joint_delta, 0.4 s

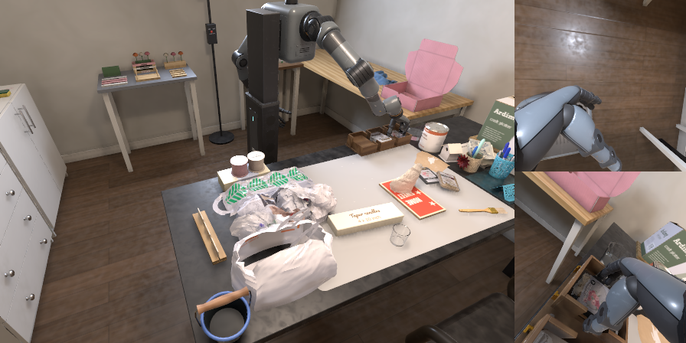R joints 1 67 -45 87 17 -21 60, 484 -454 795, -1 -2 -100, 100 -7 -1, 78, tips 17 1 124, 28 95 125, 6 95 125, -14 43 56. L joints -41 15 -8 72 -92 22 -130, 212 235 655, 63 -66 -41, 11 -45 89, 96, tips 17 13 122, 29 -106 123, 6 -107 125, -18 -107 121. Torso joints 782. Base. Camera -829 -1359 1570, 36 72 -59, 89 -45 -1

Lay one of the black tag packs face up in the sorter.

R501500500499500500500505t500498500i500501500m500504500r500500500 Lm500500500 B500500500
